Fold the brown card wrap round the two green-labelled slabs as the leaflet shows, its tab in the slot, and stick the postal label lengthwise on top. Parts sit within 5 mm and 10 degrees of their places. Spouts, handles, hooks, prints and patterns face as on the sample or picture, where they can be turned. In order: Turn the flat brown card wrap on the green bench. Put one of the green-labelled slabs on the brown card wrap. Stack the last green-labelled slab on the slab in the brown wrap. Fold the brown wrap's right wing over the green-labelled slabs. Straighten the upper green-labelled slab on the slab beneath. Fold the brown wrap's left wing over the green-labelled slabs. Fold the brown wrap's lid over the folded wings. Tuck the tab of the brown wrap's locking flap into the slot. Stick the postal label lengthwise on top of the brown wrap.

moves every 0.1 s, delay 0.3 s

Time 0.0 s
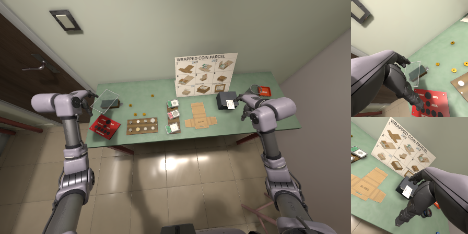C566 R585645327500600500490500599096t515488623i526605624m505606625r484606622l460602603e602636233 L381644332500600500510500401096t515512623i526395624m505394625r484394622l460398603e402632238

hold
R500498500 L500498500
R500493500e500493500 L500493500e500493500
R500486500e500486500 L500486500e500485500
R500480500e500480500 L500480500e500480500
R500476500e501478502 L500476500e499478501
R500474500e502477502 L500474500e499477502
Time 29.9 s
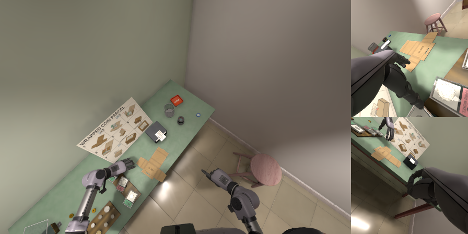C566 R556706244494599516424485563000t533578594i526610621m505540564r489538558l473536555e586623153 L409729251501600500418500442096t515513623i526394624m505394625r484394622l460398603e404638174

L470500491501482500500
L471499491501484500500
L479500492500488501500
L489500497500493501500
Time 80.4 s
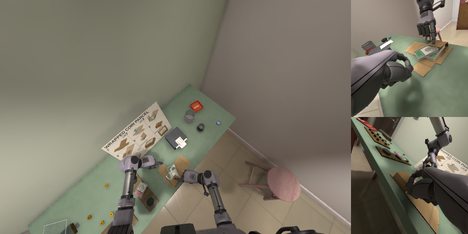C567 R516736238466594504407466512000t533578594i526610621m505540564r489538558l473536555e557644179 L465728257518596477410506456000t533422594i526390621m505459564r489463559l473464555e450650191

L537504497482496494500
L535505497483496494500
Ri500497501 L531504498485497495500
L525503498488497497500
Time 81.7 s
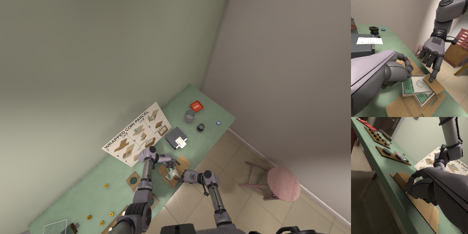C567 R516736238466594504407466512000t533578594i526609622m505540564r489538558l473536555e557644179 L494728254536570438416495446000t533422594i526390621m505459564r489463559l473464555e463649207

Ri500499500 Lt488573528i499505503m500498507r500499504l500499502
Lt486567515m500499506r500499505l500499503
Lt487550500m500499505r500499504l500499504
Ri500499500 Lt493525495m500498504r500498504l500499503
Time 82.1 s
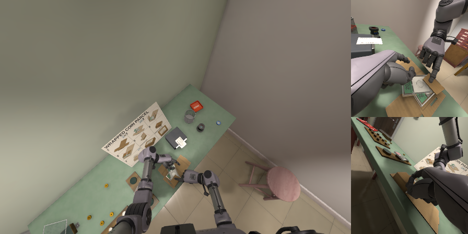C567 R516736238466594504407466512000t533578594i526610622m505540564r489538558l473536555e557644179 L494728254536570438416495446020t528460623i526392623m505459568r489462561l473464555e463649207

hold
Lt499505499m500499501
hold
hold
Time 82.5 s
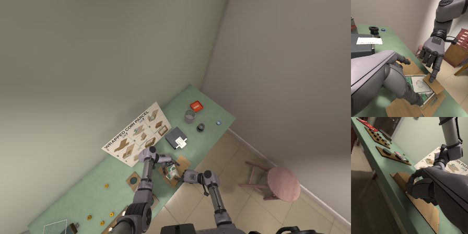C567 R516736238466594504407466512000t533578594i526610621m505540564r489538558l473536555e557644179 L494728254536570438416495446070t516511623i526395625m505457574r489460566l473463559e463649207

L500503500499500500500t500491502i500503501
L500507500498500500500t499488501i499506501
L500512500497499500500t499492501i499509501
L500514499497499501500t500496500
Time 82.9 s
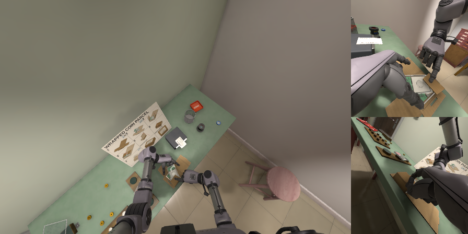C567 R516736238466594504407466512000t533578594i526610621m505540564r489538558l473536555e557644179 L494728254536569437416494446069t516510624i526396625m505456574r489460566l473463559e463649208

L500513499498500501500t500497500i500504500
L500511499t500499500
L500508500499500500500t500495501i500504501m500500499r500500499
L500505499t500499500i500501500m500501500
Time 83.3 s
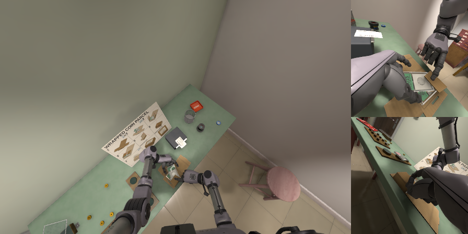C567 R516736238466594504407466512000t533578594i526610621m505540564r489538558l473536555e557644179 L494734253535567435416492446055t515501624i525405626m505456574r489460566l473463559e462649213

L500502500i500499500m500500501
L500501500t500497500i500503500m500500499l500500499
Lt500491501i499509501m500500497r500500497l500500498
Lt500489500i499511500l500500497
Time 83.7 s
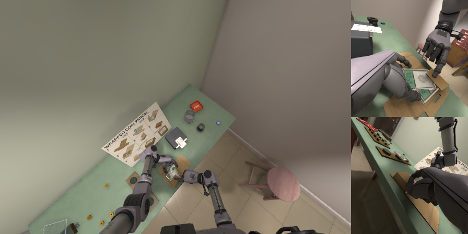C567 R516736238466594504407466512000t533578594i526610621m505540564r489538558l473536555e557644179 L494736253535566434416491446052t515498625i525407626m505457574r489460566l473463559e461648216

Lt500502499i500497499m500500501r500500501l500500501
Lt500503499i500496499
L500501500t500499500i500501500
L500502500t500492500i499509500m500500498r500500499l500499499
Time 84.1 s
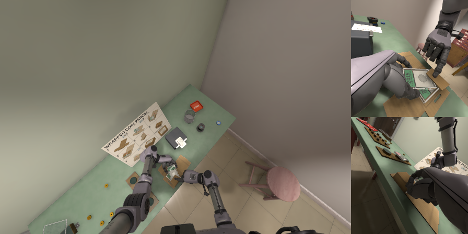C567 R516736238466594504407466512000t533578594i526610621m505540564r489538558l473536555e557644179 L494736253535566434416491446040t515491625i524414626m505457572r489460563l473463557e461648216

Ri500499501 Lt500500499i500499500m500500501r500500501l500500501
Lt500503500i500498500l500500501
Lt500498500i500503500m500500501r500500501
Lt500492500i499509499m500500497r500500497l500500498
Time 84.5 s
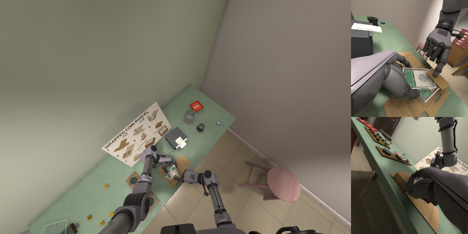C567 R516736238466594504407466512000t533578594i526610621m505540564r489538558l473536555e557644179 L494737253535566434416491446039t515490624i524415626m505457573r489460565l473462559e461648217

Lt500488500i499512499
Ri500499500 L500499500m500500497r500500497l500500497
Ri500500499 L500498499500499500500t501488499i499511499m500500497r500500497
Ri500499500 L498498498500496500500m500500497l500500498
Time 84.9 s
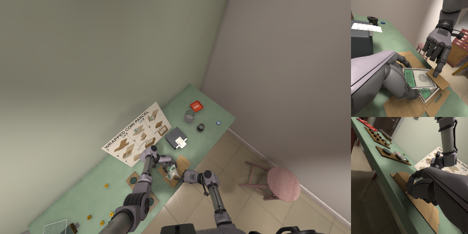C567 R516736238466594504407466512000t533578594i526610622m505540564r489538558l473536555e557644179 L494737253535566434416491446038t515490624i524417626m505457572r489460564l473462558e461648217

L495497496500492500500t502489499m500500497r500500497l500500498
L492498495500487500500m500500497r500499497l500500498
L490500492500483500500
L490500490500480500500m500500497r500499497l500499498
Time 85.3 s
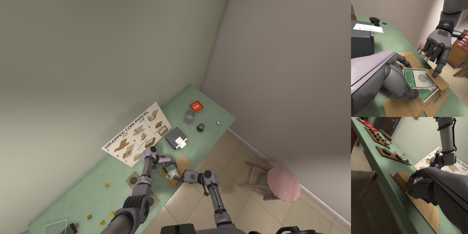C567 R516736238466594504407466512000t533578594i527611621m505540564r489538558l473536555e557644179 L493736253539567437420491441037t514489624i524417626m505457568r489460560l473462555e460649212

L492500489500481500500
L494500489500483500500
L496500490500485499500t503489499m500499498r500499499l500499498
L498501493500490499500
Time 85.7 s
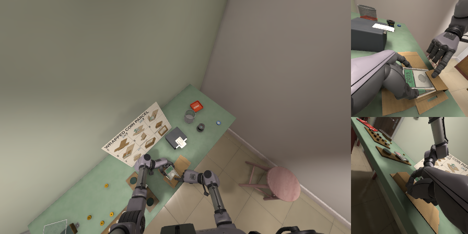C567 R516736238466594504407466512000t533578594i526610621m505540564r489538558l473536555e557644179 L490735249554567449438491422037t514489624i524417626m505457564r488458557l473462553e457650196

L499501497500495500500
hold
hold
hold
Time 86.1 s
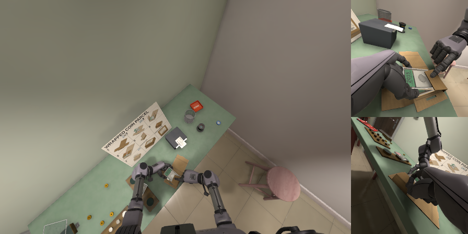C567 R516736238466594504407466512000t533578594i526609622m505540564r489538558l473536555e557644179 L488736247562567458451491413038t515489624i524417626m505456563r488457556l472461551e455649188

L501499500
Ri500501500 L500498499
L499498497500497500500
L497499496500495500500
L497500494500493500500
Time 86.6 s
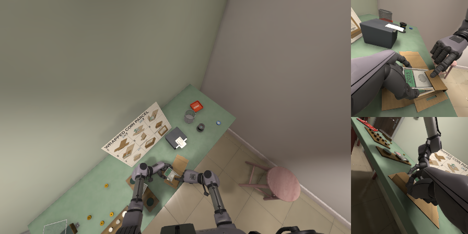C567 R516737238466594504407466512000t533578594i526609622m505540564r489538558l473536555e557644179 L489735247562567458451491413038t515489624i524417626m505456563r488457556l472461551e456649187

L497500494500492500500
L497500493500492500500
L498500494500493500500
L501501494500495500500
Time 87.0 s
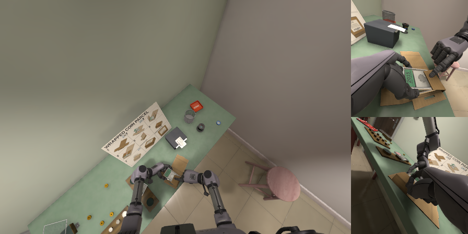C567 R516736238466594504407466512000t533578594i526610622m505540564r489538558l473536555e557644179 L488735245565567463458491410038t515489624i524417626m505456563r488457556l472461551e455648182

L505502495500497500500
Ri500500499 L507503496
L507502497
L506501498
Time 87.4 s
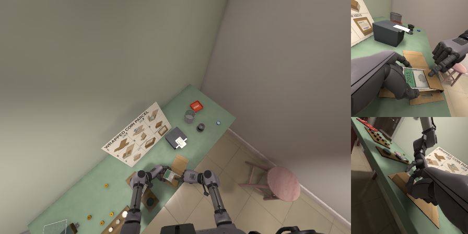C567 R516737238466594504407466512000t533578594i526610622m505540564r489538558l473536555e557644179 L488735243568567469466491406038t515489624i524417626m505456563r488457556l472461551e456647178

Ri500499500 L505501498
L504501499
Ri500498501
hold
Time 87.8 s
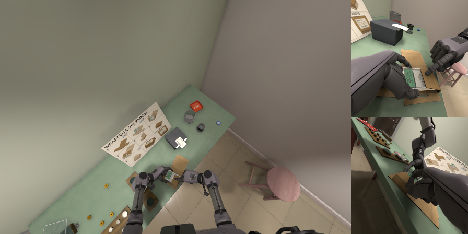C567 R516737238466594504407466512000t533578594i527610620m505540564r489538558l473536555e557644179 L491736241568567469467491406038t515489624i524417626m505456563r488457556l472461551e458646177

L500500500
hold
Ri500499501
hold
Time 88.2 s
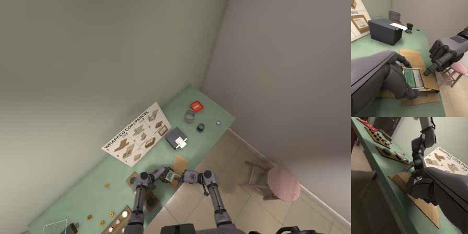C567 R516736238466594504407466512000t533578594i526610621m505540564r489538558l473536555e557644179 L491736241568567469467491406038t515489624i524417626m505456563r488457556l472461551e458646177

Ri500500501
Lt500489499m500499500l500499499
L499500500
Ri500499500
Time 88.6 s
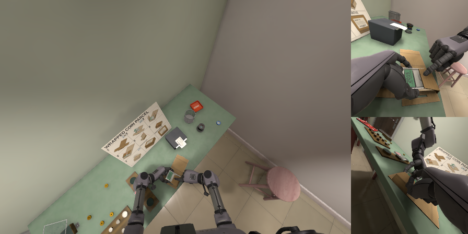C567 R516736238466594504407466512000t533578594i526610622m505540564r489538558l473536555e557644179 L491736241568567469467491406038t515489624i524417626m505456563r488457556l472461551e458646177

Ri500498500
Ri500499500
Ri500500499 Lt503489499
hold
L501500500
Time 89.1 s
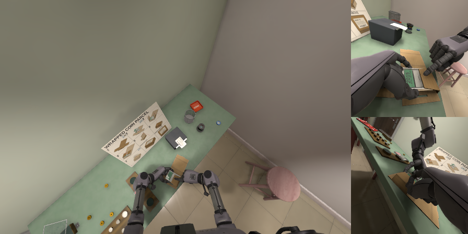C567 R516737238466594504407466512000t533578594i526610622m505540564r489538558l473536555e557644179 L491736241568567469467491406038t514489624i524417626m505455563r488457556l472460550e458646177

Ri500499501 L503500499
Ri500500501 L503500499
Ri500499501 L502501499
L500502499
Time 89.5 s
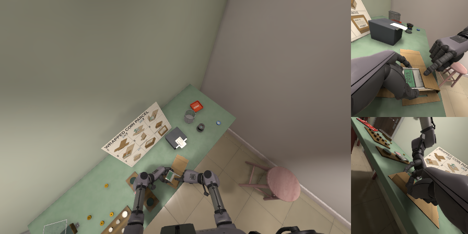C567 R516737238466594504407466512000t533578594i526610621m505540564r489538558l473536555e557644179 L491736241568567469467491406038t515489624i524417626m505455563r488457556l472460550e458646177

L500501498
L499501496
Ri500501500 L498501495
hold
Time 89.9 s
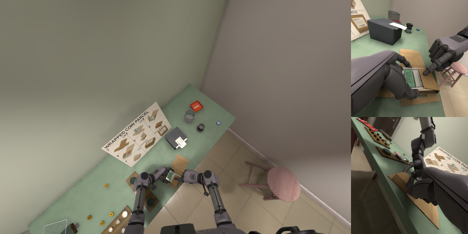C567 R516736238466594504407466512000t533578594i526609622m505540564r489538558l473536555e557644179 L492737241568567469467491406038t515489624i524417626m505455563r488457556l472460550e458646177

L499501498500499500500
Ri500501499
Ri500502499 L500500498500500500500
Ri500501499 L500500499
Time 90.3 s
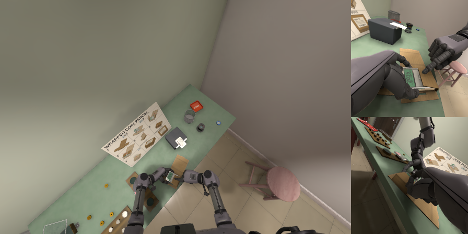C567 R516737238466594504407466512000t533578594i526610622m505540564r489538558l473536555e557644179 L491737240568567470467491406038t515489624i524417626m505455563r488457556l472460550e458646176

hold
Ri500499500
Lt500495500i499506500
Lt500499500i500500501
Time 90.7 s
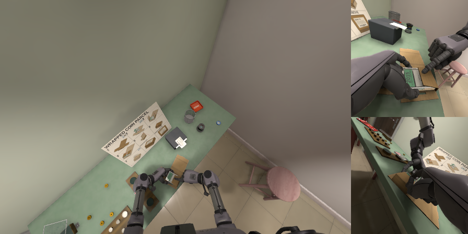C567 R516737238466594504407466512000t533578594i527611621m505540564r489538558l473536555e557644179 L491737239568567470467491406038t515489624i524417626m505455563r488457556l472460550e458646176

Lt500501500i500499500
Ri500499501
Lt500501500i500500499
Lt500501500i500499500
Lt500505500i500495500m500500501
Lt500509500i501491500m500501505r500502505l500501504
